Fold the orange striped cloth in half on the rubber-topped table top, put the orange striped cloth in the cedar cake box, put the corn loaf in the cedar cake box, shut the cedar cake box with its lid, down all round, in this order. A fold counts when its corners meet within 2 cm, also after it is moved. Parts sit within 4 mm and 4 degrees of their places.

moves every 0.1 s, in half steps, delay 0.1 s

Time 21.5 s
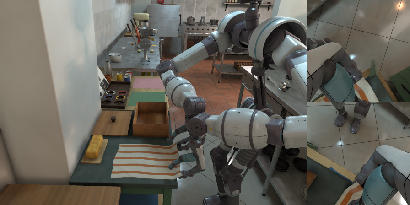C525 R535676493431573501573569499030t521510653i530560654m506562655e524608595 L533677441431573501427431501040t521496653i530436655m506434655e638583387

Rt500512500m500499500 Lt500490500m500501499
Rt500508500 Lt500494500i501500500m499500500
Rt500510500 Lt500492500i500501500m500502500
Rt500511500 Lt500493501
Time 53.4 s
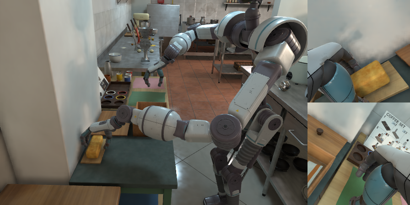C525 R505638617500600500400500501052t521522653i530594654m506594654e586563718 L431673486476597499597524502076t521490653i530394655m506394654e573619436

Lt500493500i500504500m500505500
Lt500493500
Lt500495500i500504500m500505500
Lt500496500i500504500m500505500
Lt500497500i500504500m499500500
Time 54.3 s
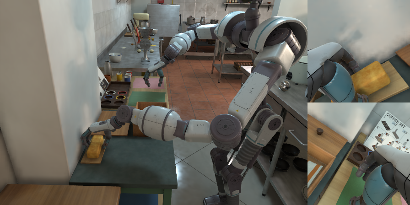C525 R505638617500600500400500501052t521522653i530594654m506594654e586563718 L431673486476597499597524502058t522479653i530402655m506399654e573619436

Lt500501500i500501500
Lt500498500i500504500m500501500
Lt500494499i500507499m500503500
Lt500491499i500507499
Lt500492499
L500500500t500491499i500508499m500503499
hold
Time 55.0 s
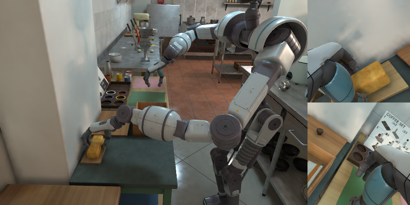C525 R505638617500600500400500501052t521522653i530594654m506594654e586563718 L431673486476597499597524502053t521476653i530404655m506402654e573619436

Lt501492499
Li500507499m500502500
L500496500
L504482499
L508464500t501491499i500507499e501486484
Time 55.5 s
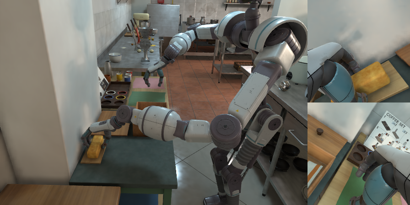C525 R505638617500600500400500501052t521522653i530594654m506594654e586563718 L431673486476597499597524502050t521475653i530406654m506404654e573619436

L512448500e500480478
L514438501e500478478
L520426502m500502500e503478474
L527414509e504476472
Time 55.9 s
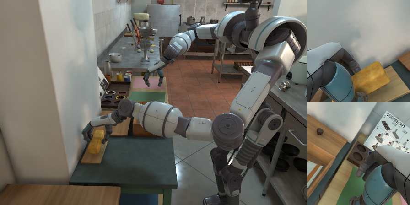C525 R505638617500600500400500501052t521522653i530594654m506594654e586563718 L433663485476597499597524502048t521474653i530407654m506404654e574616432

L545426527e509484477
L559444551e511496486
L571470571
L577490583498502498500t502491499i499507500m500502500
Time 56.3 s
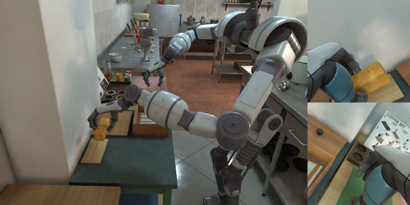C525 R505638617500600500400500501052t521522653i530594654m506594654e586563718 L441647491475597500597525502047t521474653i530408654m506405654e576613427

L578500587
L576500589e509524518
L578502589500502498500
L578498589t501490499i500508499m500502500
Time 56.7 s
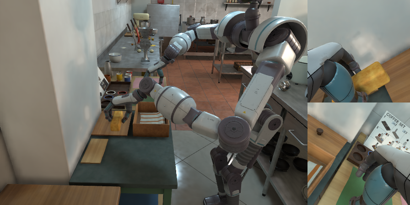C525 R505638617500600500400500501052t521522653i530594654m506594654e586563718 L458646509475597499597525501046t522474653i530408655m506406654e579618430

L580504588
L578500587500502498500e497530534
L576500589e493526537
L576500587498502498500
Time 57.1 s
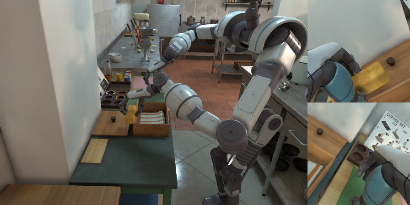C525 R505638617500600500400500501052t521522653i530594654m506594654e586563718 L474646528476597500597524500045t522473654i530409655m506407654e580625436

L576500587
L576502587500502498500
L570512579500502498500e498530551
L560526567e504526542
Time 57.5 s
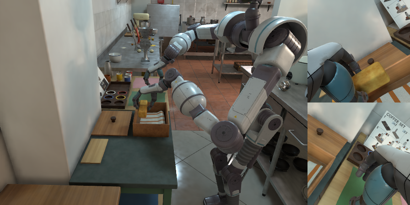C525 R505638617500600500400500501052t521522653i530594654m506594654e586564718 L490647547476597500597524499045t522473654i530409655m506407654e579632447

L538550542e515526527
L518568520e524524511
L505578505e529520500
L500570500e527514497
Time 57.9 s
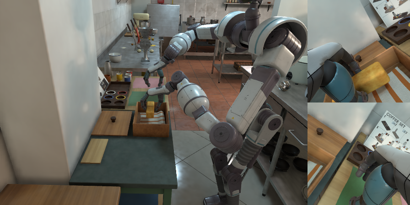C525 R505639617500600500400500501052t521522653i530594654m506594654e586564718 L499657557477597500597523499045t522473654i530409655m506407654e582638453

L500558498
L500542500
L500530500t500490498
L500524500
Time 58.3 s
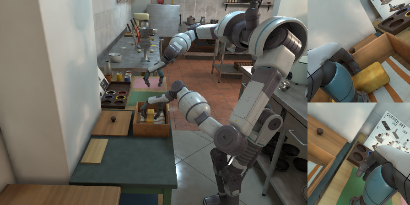C525 R505638617500600500400500501052t521522653i530594654m506594654e586563718 L499669557477597500597523498045t522473654i530409655m506407654e587641453

L500514500
L500504500
hold
hold
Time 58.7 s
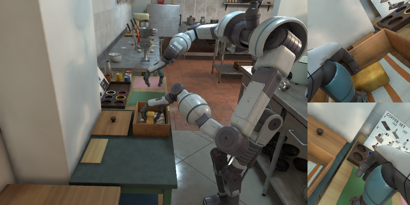C525 R505638617500600500400500501052t521522653i530594654m506594654e586563718 L499673557477597500597523499044t521472653i530409655m506407654e589642453

L500500500
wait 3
Lt501495499i500504499
Lt500499500i500501500m500501500
Lt500501500i500499500m500499500
hold
Lt500501500i500499500m500498500
